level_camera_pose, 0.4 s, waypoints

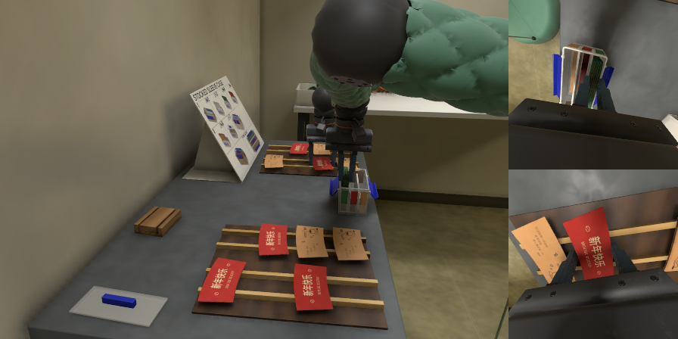R 224 437 1252, 0 100 0, -100 0 6, 62. L 235 374 960, 0 100 -1, -98 0 20, 14. Base. Camera 1221, 0 35 94, 100 0 0
R556609563500600500400500506062 L559594490500600499402500520014 B500500500

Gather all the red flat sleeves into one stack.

R553603572500600500400500509050 L559593490500600499402500520000
